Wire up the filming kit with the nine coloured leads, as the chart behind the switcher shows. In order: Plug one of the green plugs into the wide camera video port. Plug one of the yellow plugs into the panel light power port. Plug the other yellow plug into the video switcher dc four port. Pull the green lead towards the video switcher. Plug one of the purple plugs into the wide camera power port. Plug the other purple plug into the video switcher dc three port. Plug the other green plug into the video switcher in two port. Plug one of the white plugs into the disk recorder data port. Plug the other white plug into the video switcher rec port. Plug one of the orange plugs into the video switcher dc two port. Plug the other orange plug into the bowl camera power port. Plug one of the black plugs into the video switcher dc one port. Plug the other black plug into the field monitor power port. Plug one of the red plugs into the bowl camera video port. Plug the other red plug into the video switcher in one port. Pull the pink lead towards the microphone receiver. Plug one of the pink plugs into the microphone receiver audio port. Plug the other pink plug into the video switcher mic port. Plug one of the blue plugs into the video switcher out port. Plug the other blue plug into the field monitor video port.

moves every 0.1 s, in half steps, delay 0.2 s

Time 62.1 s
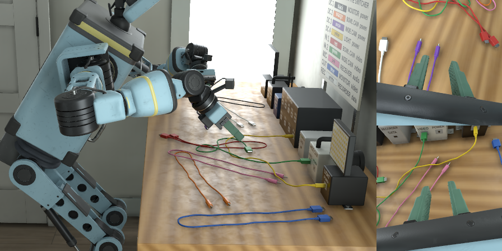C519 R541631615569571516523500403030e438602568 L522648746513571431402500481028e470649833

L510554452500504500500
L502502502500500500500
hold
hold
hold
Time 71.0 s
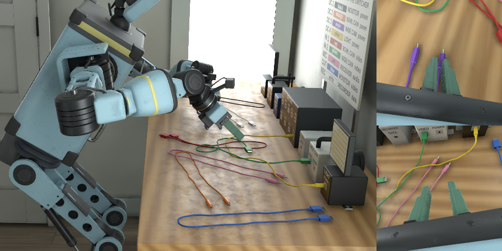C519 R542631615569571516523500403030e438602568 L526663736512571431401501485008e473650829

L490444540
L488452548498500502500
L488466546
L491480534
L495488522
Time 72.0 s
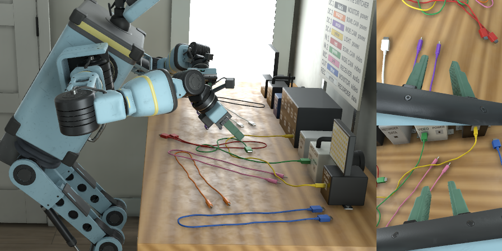C519 R542631615569571516523500403030e438602568 L522647749511571430401500484038e469641839

L505528466
L506536458
L506544454
L508548458500498502500
L505544468
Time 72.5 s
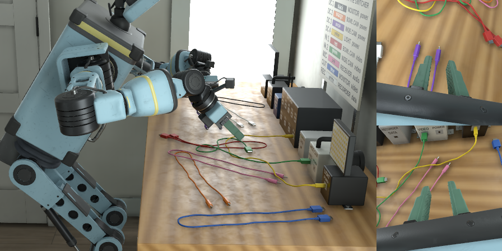C519 R542631615569571516523500403030e438602568 L524654741511571430401500485026e472645834

L503536480
L502526490
L500516494
L500506498
hold
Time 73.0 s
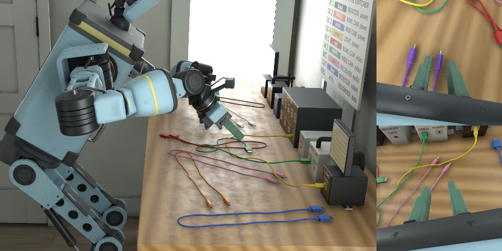C519 R542631615569571516523500403030e438602568 L525664735511571430401499484026e473651829

L500500500500500500474
hold
hold
hold
hold
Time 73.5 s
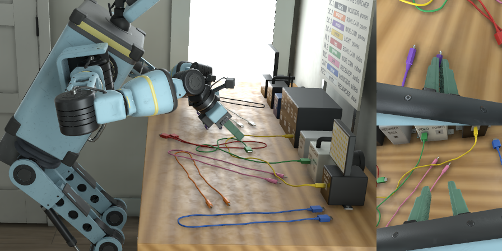C519 R541631615569571516523500403030e438602568 L525664735511571430401500484000e472651829

hold
L500502500500500500509
hold
hold
hold
L500494500
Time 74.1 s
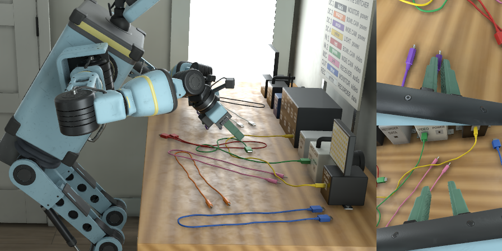C519 R542631615569571516523500403030e438602568 L525664735511571430401499484008e472651829

L500482502
L500466508500500500530
L497452518
L495450530
L492454546
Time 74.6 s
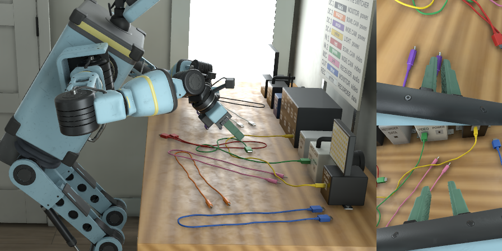C519 R542631615569571516523500403030e438602568 L525661736511571430401500484016e473650829

L492462552
L492470548
L494478536
L497486524
L497492516
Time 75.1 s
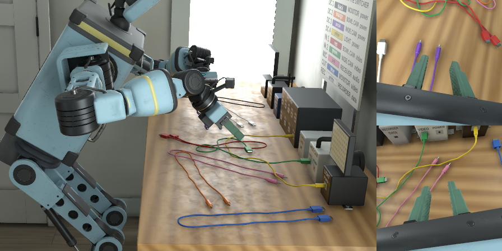C519 R542631615569571516523500403030e438602568 L523648748511571430401499484038e470642838

hold
hold
hold
L502508488500500498488
L505518476
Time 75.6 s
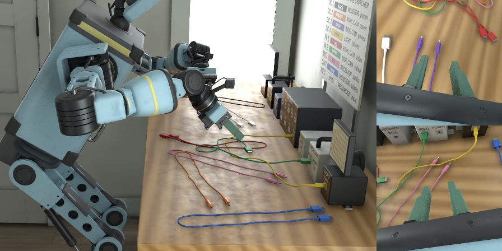C519 R542631615569571516523500403030e438602568 L522647750511570430401499484038e469641839

L506528462
L508536454
L508544452
L506548456
L505546466
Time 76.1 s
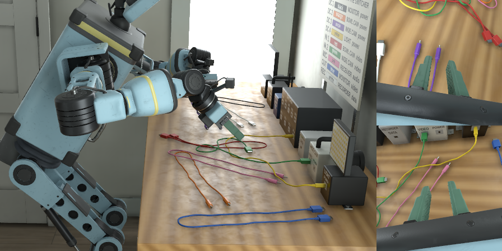C519 R542631615569571516523500403030e438602568 L524654742511571430401500484026e472647833

L505540478
L502528488
L500516494
hold
hold
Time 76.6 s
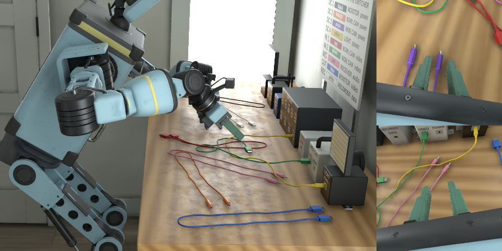C519 R542631615569571516523500403030e438602568 L525664735511571430401500484026e472651829

L498502500500500500474
hold
hold
hold
hold
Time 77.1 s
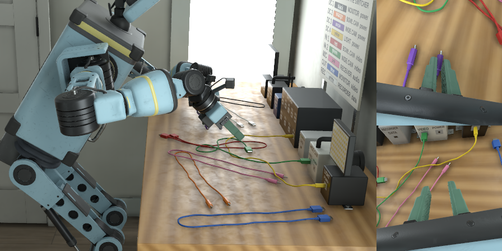C519 R542631615569571516523500403030e438602568 L525664735512571430401501484002e472651829

hold
L498504500502500502509
hold
hold
hold
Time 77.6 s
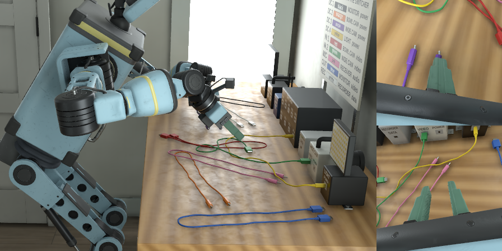C519 R541631615569571516523500403030e438602568 L525664735512571430401501484004e472651829

L500496502
L500484502
L500466508500500500530
L497452516
L495450532
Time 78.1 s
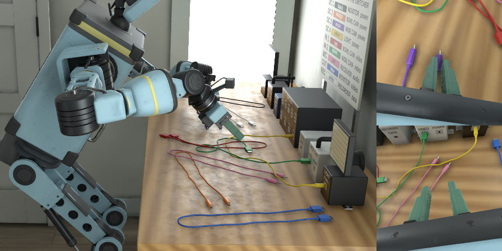C519 R542631615569571516523500403030e438602568 L525662735511571431401500484008e474650829

L492452548
L492460552
L492470546
L494480536
L497486526
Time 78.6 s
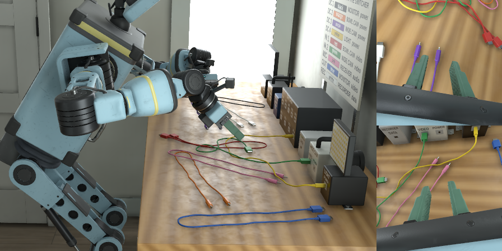C519 R542631615569571516523500403030e438602568 L523651744512571431401500484038e472644835

L497492516
hold
hold
hold
L502508490500500500488
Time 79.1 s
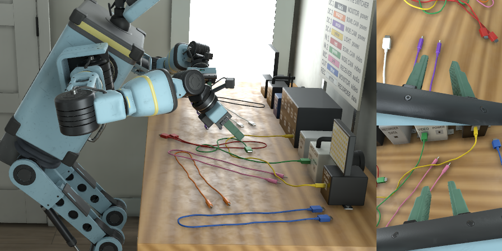C519 R542631615569571516523500403030e438602568 L522647750512571430401500484038e469641839

L505518478
L506528462
L506536452
L508544450500498500500
L508548456
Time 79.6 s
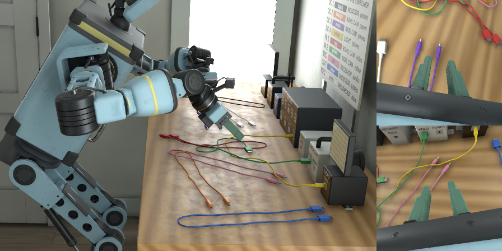C519 R542631615569571516523500403030e438602568 L523653743512571430401500484026e472645835

L505546466
L503538478
L501528488
L502518494
hold
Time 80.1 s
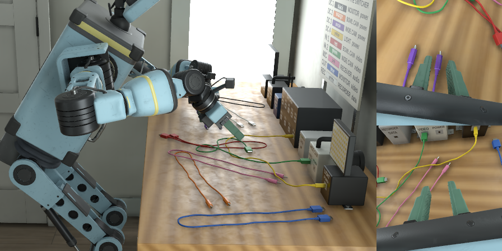C519 R542631615569571516523500403030e438602568 L525663735512571431401500483026e473651829

hold
hold
L496500498498500500474
hold
L496504500
hold
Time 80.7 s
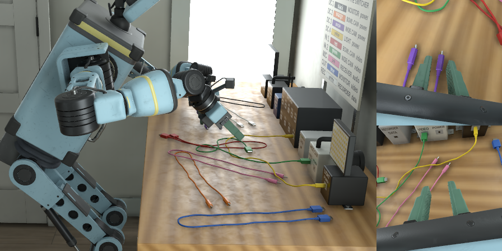C519 R542631615569571516523500403030e438602568 L525664735513571431401501483022e472651829

hold
hold
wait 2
L496504500500500502510
L496504502500500502509
hold
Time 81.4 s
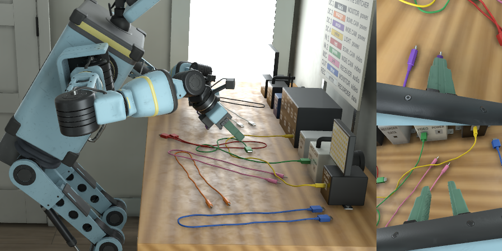C519 R542631615569571516523500403030e438602568 L525664735513571430401501483000e472651829

hold
L496496502
L496484502
L498468508500500500530
L497454516
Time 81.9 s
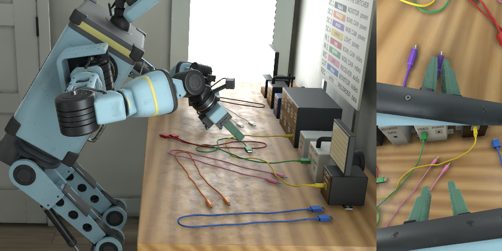C519 R542631615569571516523500403030e438602568 L525664735512571431402500483008e472651829

L495450530
L492452546
L492460552
L492470548
L494480538
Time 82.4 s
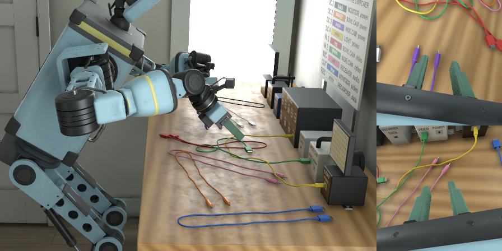C519 R542631615569571516523500403030e438602568 L523651743513571430402501482038e471644835

L497486526
L497492514
hold
hold
L500502500
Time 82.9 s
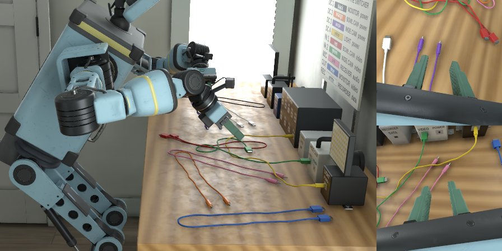C519 R542631615569571516523500403030e438602568 L522647750513571430402500482038e468641839

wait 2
Le502492504
L500500500502502500500e503472514
Le503456522
L500500498e503448524
Le501450524
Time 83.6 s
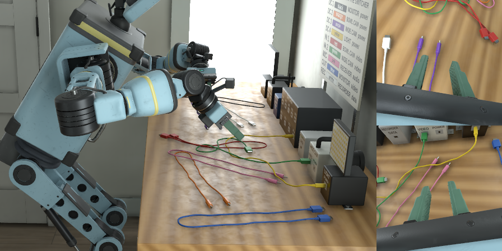C519 R542631615569571516523500403030e438602568 L522647750512571431401501483038e469636842

Le501450520
L498500500e501452516
Le501454514
L498500500500502500500e504456510
L500500500e504458508
